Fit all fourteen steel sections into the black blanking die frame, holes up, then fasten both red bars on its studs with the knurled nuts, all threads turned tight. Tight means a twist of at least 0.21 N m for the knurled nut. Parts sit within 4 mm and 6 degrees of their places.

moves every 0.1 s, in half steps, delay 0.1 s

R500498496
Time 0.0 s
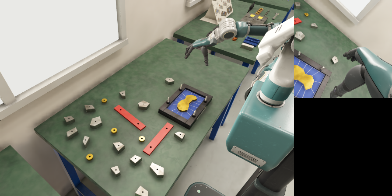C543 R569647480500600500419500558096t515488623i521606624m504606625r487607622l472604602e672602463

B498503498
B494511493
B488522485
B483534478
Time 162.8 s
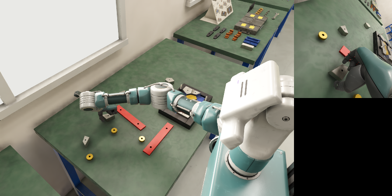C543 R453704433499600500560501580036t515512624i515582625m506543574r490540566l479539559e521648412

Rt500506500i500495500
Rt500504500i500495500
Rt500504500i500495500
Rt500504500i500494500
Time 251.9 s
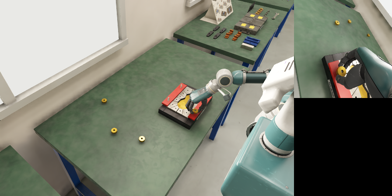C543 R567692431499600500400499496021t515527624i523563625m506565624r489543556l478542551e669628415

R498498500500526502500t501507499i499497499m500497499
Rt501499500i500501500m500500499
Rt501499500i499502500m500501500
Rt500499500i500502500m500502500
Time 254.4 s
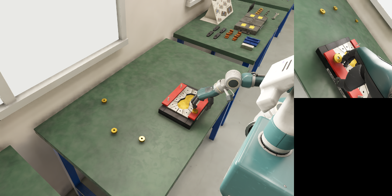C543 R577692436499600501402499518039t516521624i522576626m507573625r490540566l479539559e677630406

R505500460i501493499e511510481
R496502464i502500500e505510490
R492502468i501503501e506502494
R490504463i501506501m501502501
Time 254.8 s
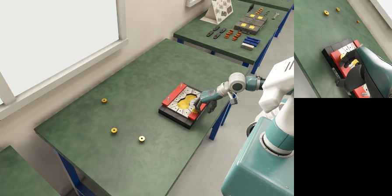C543 R578691431499600501402498518032t516521624i523565624m504570624r490540566l479539559e679631402

R484504461i500506501m502505502
R478506467m502510504
R473506482i500502500m502513504
R470506494m502515505
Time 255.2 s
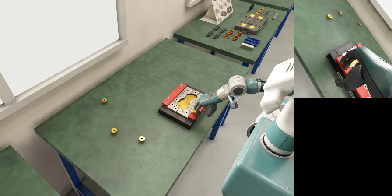C543 R576691424498600501401498517032t516521624i524572625m506564623r490540566l479539559e679631402

R468506506m502516504
R471506518m501514503
R481502523m500507501
R492500525m499501500
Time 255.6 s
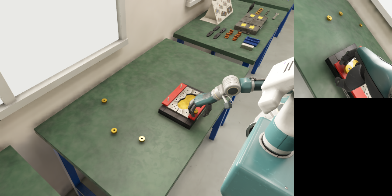C543 R570692426499600500401499516041t516521624i524572625m508581627r490540566l479539559e675630409

R498498524m498493498
R502498524m499492498
R506500526m499493498
R510500527i499499500m500494499
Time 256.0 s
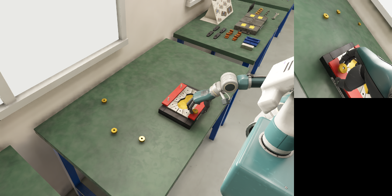C543 R570692431499600500401499516040t516521624i525575625m507576626r490540566l479539559e673629411

R515500523i499496500
R523502517m500499500e515510481
R528502506i498492499m500501500
R530500496i498490499
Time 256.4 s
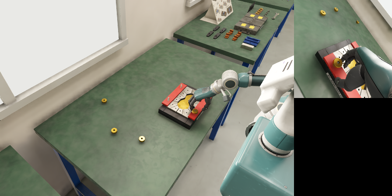C543 R573692436499600501401499516040t516521624i524580626m507572625r490540566l479539559e674630410

R527502482i499488498
R522500473i500487498
R512500463
R501500460
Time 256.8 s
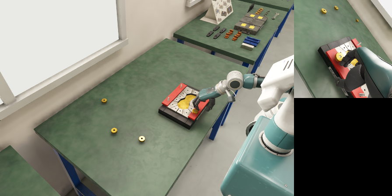C543 R578692434499600501402499518034t516521624i521567624m507573625r490540566l479539559e678631404

R496502464i502502501
R492502464i502504502
R487504461i502505501m501503501
R484504461i501505501m502507503
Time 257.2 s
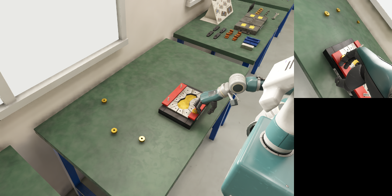C543 R578691429498600501402498518030t516521624i524568625m505565622r490540566l479539559e679631402

R476506471i500504500m502512504
R471506484m503514504
R470508498m502516504
R471506510i500501500m501516504e476502532
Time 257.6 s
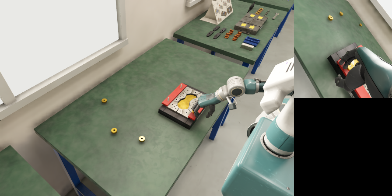C543 R574691423499600501401499517034t516521624i524572625m507569624r490540566l479539559e678630404

R477504519
R484500525
R494498524m499495499
R497498522m499492498
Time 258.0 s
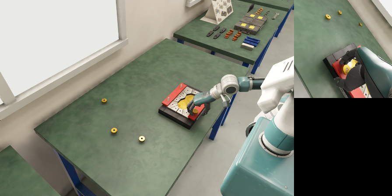C543 R570692428499600500401499516041t516521624i524573625m508581627r490540566l479539559e673630410

R491498515
R482496507m499494499
R486498503
R492498499m500499500
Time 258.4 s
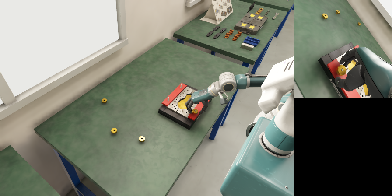C543 R568692431499600500401499516037t516521624i524573625m506573625r490540566l479539559e671629413

hold
hold
R512502501
R523504509
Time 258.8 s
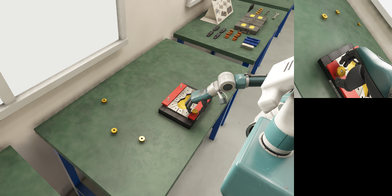C543 R567692431499600500401499516037t516521624i524573625m507572625r490540566l479539559e671629414

R525502514
R519500519
R521500519i499494500
R525502512i498491499
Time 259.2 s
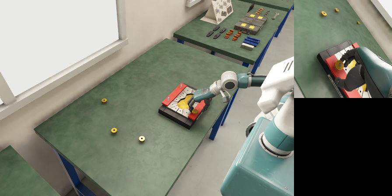C543 R571692435499600500401499516040t516521624i525580626m507573625r490540566l479539559e673629410

R528502500i498489499e520514473
R529502488i499487499e520512471
R525500476i500486498
R516500465i501487498
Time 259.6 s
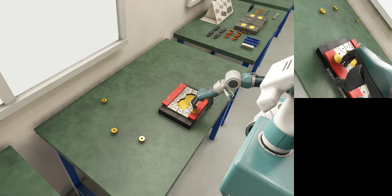C543 R577692436499600501402498518038t516521624i522575626m507573625r490540566l479539559e676631406

R505500460
R496500466i501501500
R494502468i501503501
R490502463i501506502m501503501
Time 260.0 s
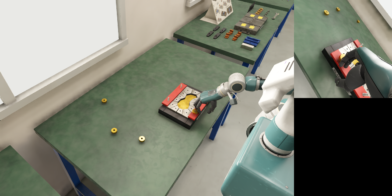C543 R578692431499600501402498518031t516521624i523565624m505569624r490540566l479539559e679631402

R485504459i501506501
R478506465i500505501m502510503
R473506482m502513504
R470506494i500501500m502515504
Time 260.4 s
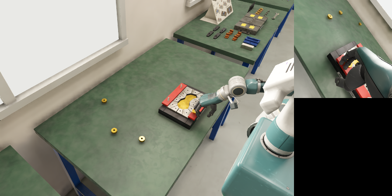C543 R576692424498600501401498517032t516521624i524572626m506565623r490540566l479539559e679631402

R468506508m502515504
R473506518m501513502
R481502523
R492500527m499501500
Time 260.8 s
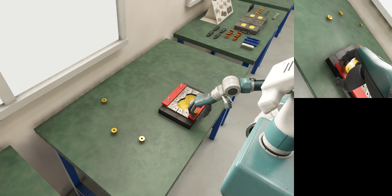C543 R570693426499600500401499516041t516521624i524573625m508581627r490540566l479539559e675630409

R498498526m498493499
R502498524m499492499e500506500
R506500524m499493499
R510500527m500494499
